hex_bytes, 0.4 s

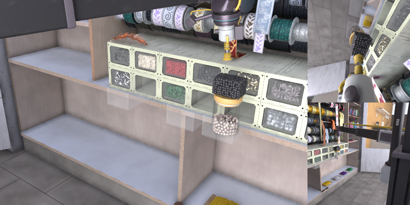R 199 243 860, 14 99 9, 12 -11 99, 40. Camera 1041, 0 40 92, 100 -1 0

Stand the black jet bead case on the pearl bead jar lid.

9886BC6356165BA801000
